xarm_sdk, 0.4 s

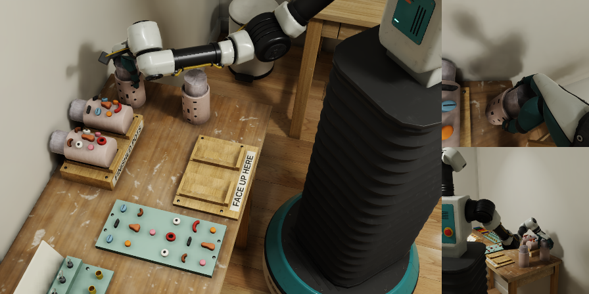R 535 -479 103, 0 -1 -100, 8 -100 1, 70, tips 15 6 125, 21 91 126, 4 91 125, -13 87 121, -28 90 109. Base. Camera 857 549 1107, -32 -53 -78, -86 51 1
arm.set_servo_cartesian([535.2, -479.0, 103.0, 179.6, 0.1, 4.8])
arm.set_gripper_position(623)
arm.move_thumb(15.0, 5.8, 124.8)
arm.move_index(21.4, 91.1, 125.6)
arm.move_middle(4.0, 91.3, 125.3)
arm.move_ring(-12.6, 87.1, 121.5)
arm.move_little(-28.0, 89.8, 108.9)
base.move(0.0, 0.0, 0.0)

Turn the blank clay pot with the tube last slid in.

arm.set_servo_cartesian([535.8, -479.9, 107.0, 179.8, 0.3, 12.1])
arm.set_gripper_position(484)
arm.move_thumb(15.8, 28.2, 123.5)
arm.move_index(20.3, 76.9, 125.9)
arm.move_middle(4.0, 81.3, 124.3)
arm.move_ring(-12.6, 85.2, 121.4)
arm.move_little(-27.0, 86.8, 108.9)
base.move(0.0, -0.1, 0.0)
